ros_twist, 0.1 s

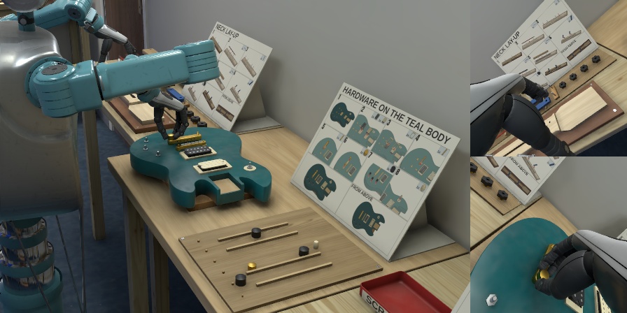R 420 -49 945, 0 0 -100, 99 -15 0, 13, tips 14 32 124, 24 60 125, 6 60 125. L 420 319 1048, 0 0 -100, -100 0 0, 96, tips 15 12 123, 21 -106 124, 4 -106 125. Base. Camera -293 -1509 1612, 49 77 -41, 85 -53 1

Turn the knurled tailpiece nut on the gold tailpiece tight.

right_twist: {linear: {x: 0.000, y: -0.003, z: -0.001}, angular: {x: -0.01, y: 0.00, z: 1.84}}
right_gripper: {position: 0.018}
right_thumb: {thumb_x: 0.001, thumb_y: -0.025, thumb_z: 0.000}
right_index: {index_x: 0.000, index_y: 0.012, index_z: -0.001}
right_middle: {middle_x: 0.000, middle_y: 0.024, middle_z: 0.000}
left_twist: {linear: {x: 0.000, y: 0.000, z: 0.000}, angular: {x: 0.00, y: 0.00, z: 0.00}}
left_gripper: {position: 0.096}
left_thumb: {thumb_x: 0.000, thumb_y: 0.000, thumb_z: 0.000}
left_index: {index_x: 0.000, index_y: 0.000, index_z: 0.000}
left_middle: {middle_x: 0.000, middle_y: 0.000, middle_z: 0.000}
cmd_vel: {linear: {x: 0.000, y: 0.000}, angular: {z: 0.00}}
